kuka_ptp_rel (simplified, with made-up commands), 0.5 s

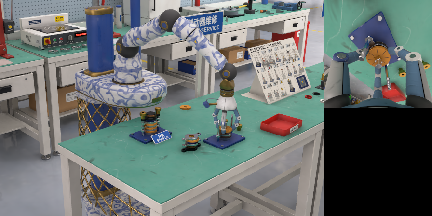R joints 3 55 21 80 -23 48 -95, 603 94 63, 0 0 -100, -50 86 0, 53, tips 0 -33 146, 30 17 146, -31 18 146. Torso joints 580. Base. Camera 1773 -1375 848, -68 64 -35, 68 73 1

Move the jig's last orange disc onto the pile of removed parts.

PTP_REL {A1 1.20, A2 -5.73, A3 1.87, A4 0.07, A5 1.75, A6 5.69, A7 -1.12}
GRIP(38.0)
